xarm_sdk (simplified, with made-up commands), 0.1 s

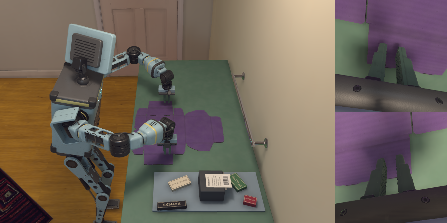R 524 -239 49, 0 -2 -100, 100 2 0, 16. L 518 247 48, -1 2 -100, -100 2 2, 16. Base. Camera 543 -1541 1435, -1 77 -64, 100 0 -1
right.set_servo_cartesian([524.0, -239.3, 48.6, -179.8, 1.2, 91.4])
right.set_gripper_position(122)
left.set_servo_cartesian([518.1, 247.4, 48.0, 179.1, 1.1, -91.0])
left.set_gripper_position(121)
base.move(0.0, 0.0, 0.0)

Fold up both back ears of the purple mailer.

right.set_servo_cartesian([569.2, -239.3, 51.3, -179.7, 2.2, 92.4])
left.set_servo_cartesian([564.6, 249.3, 50.9, 179.4, 2.0, -92.0])
base.move(0.0, -0.1, 0.0)
